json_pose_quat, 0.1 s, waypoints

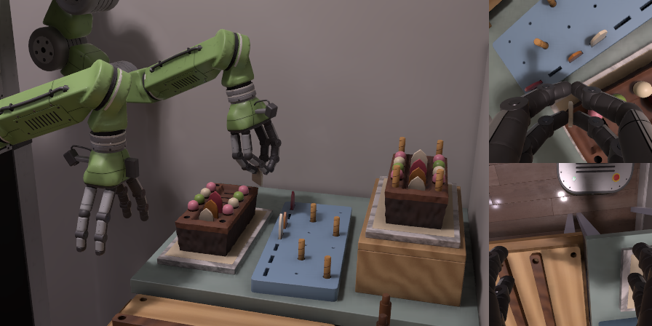R 339 -154 117, 0 0 -100, 0 100 0, 126, tips 18 -74 147, 18 74 147, -18 74 147, -18 -74 147. L 500 175 146, 27 4 -96, -47 -87 -17, 0, tips 18 7 146, 18 -6 146, -18 -8 146, -18 9 146. Base. Camera 920 -1035 587, -34 89 -32, 93 36 0
{"right": {"position": [0.339, -0.154, 0.117], "rotation": [0.001, 0.000, -1.000, 0.000], "gripper": 0.126, "thumb": [0.018, -0.074, 0.147], "index": [0.018, 0.074, 0.147], "middle": [-0.018, 0.074, 0.147], "ring": [-0.018, -0.074, 0.147]}, "left": {"position": [0.500, 0.175, 0.146], "rotation": [0.054, -0.957, 0.252, -0.129], "gripper": 0.000, "thumb": [0.018, 0.007, 0.146], "index": [0.018, -0.006, 0.146], "middle": [-0.018, -0.008, 0.146], "ring": [-0.018, 0.009, 0.146]}, "base": [0.000, 0.000, 0.000]}

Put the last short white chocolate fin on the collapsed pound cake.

{"right": {"position": [0.338, -0.154, 0.117], "rotation": [0.000, 0.000, -1.000, 0.000]}, "left": {"position": [0.456, 0.184, 0.146], "rotation": [0.035, -0.981, 0.051, -0.183], "thumb": [0.018, 0.005, 0.146], "index": [0.018, -0.002, 0.144], "middle": [-0.018, -0.003, 0.145], "ring": [-0.018, 0.005, 0.144]}}
